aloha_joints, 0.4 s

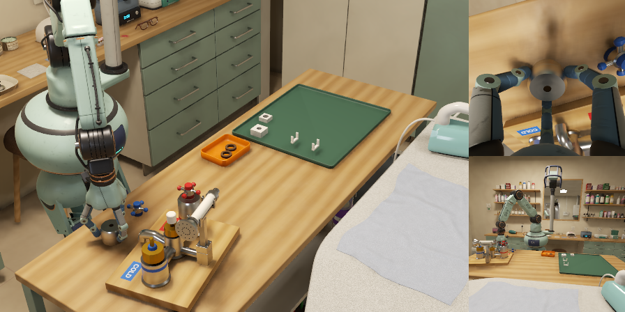R joints 34 40 112 6 24 -88, 374 -264 28, 0 0 -100, 67 75 0, 57, tips 0 -36 147, 32 19 146, -31 18 146. Torso joints 317. Base. Camera 1333 -1034 996, -50 67 -54, 81 59 -2
[0.601, 0.703, 1.949, 0.112, 0.425, -1.543, 0.40, 0.000, -0.036, 0.147, 0.032, 0.019, 0.146, -0.031, 0.018, 0.146, 0.317, 0.000, 0.000, 0.000]

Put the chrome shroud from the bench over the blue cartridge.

[0.601, 0.703, 1.949, 0.112, 0.426, -1.543, 0.26, 0.000, -0.022, 0.143, 0.017, 0.010, 0.141, -0.016, 0.009, 0.142, 0.317, 0.000, 0.000, 0.000]
